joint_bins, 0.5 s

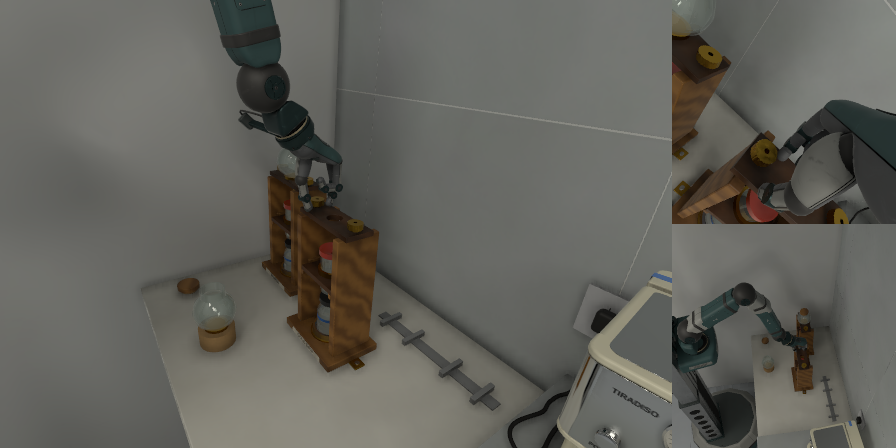R joints 7 50 115 -22 0, 582 -49 294, 0 0 -100, 99 -12 0, 18, tips 15 24 124, 15 70 125, 6 43 74. Torso joints 902. Base. Camera 153 -530 540, 64 65 -41, 72 -69 4

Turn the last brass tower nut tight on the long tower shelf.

118 133 115 136 128 49 128 128 128 128 129 128 128 128 128 128 128 128 128
